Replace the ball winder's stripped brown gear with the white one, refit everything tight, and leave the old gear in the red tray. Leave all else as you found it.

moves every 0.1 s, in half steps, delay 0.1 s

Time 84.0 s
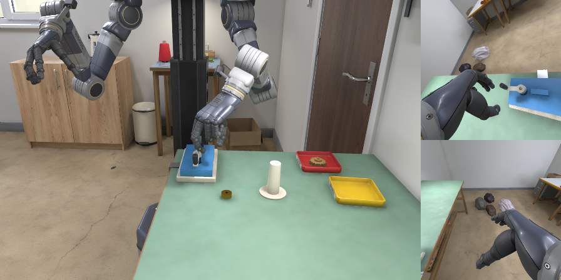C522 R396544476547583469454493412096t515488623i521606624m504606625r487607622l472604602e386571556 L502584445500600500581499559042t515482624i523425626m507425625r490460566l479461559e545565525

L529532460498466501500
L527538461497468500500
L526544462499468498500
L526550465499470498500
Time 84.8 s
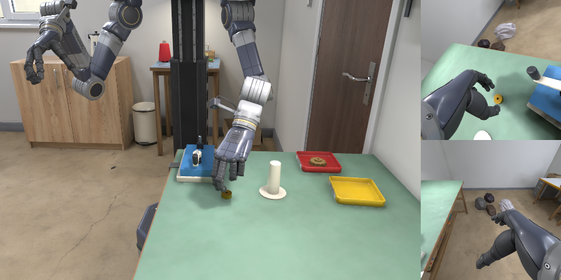C522 R396544476547583469454493412096t515488623i521606624m504606625r487607622l472604602e386571556 L512602431500600500550500587042t515482624i523425626m507425625r490460566l479461559e542567526

L501502502
hold
hold
L500512503t500495500i500507500m500505500
L500526503
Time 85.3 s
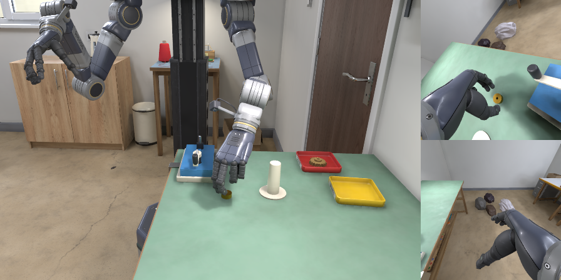C522 R396544476547583469454493412096t515488623i521606624m504606625r487607622l472604602e386571556 L512603430500600500550500587042t515482624i523425626m507425625r490460566l479461559e542567526

L500530503t500495500i500507500m500505500
L501524504t500496500i500507500m500505500
L500512503t500496500i500507500m500505500
L501504502t500496500i500507500m500505500
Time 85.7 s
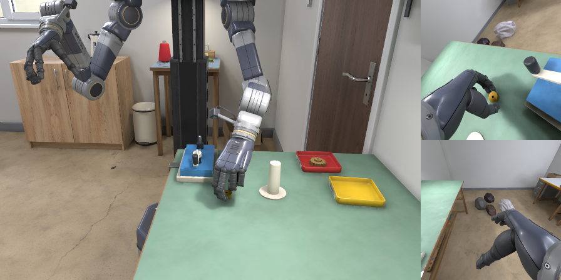C522 R396544476547583469454493412096t515488623i521606624m504606625r487607622l472604602e386571556 L512609431500600500550500587029t515476624i523433626m507431625r490460566l479461559e541568528

Lt500495500i500507499m500505500
Lt500500499i500502499m500505500
Lt500498499i500503499m500501499
Lt501490498i499506499m500503499r500500499
